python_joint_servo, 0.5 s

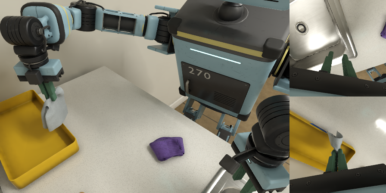R joints 131 49 -96 80 -80 99 -5, 559 -354 1085, 0 1 -100, -58 81 1, 4. L joints 133 48 -103 116 -77 86 20, 440 213 1024, 0 0 -100, -71 -70 0, 26. Torso joints 434. Base. Camera 746 160 1463, -61 -47 -64, -60 80 0
right.servo_j([2.288, 0.864, -1.675, 1.399, -1.388, 1.728, -0.084])
right.gripper.move(0.004)
left.servo_j([2.324, 0.844, -1.792, 2.020, -1.350, 1.506, 0.355])
left.gripper.move(0.026)
torso.move(0.434)
base.move(0.000, 0.000, 0.000)

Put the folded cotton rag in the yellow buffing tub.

right.servo_j([2.265, 0.691, -1.748, 0.852, -1.410, 1.712, 0.243])
right.gripper.move(0.000)
left.servo_j([2.323, 0.846, -1.792, 2.021, -1.350, 1.506, 0.354])
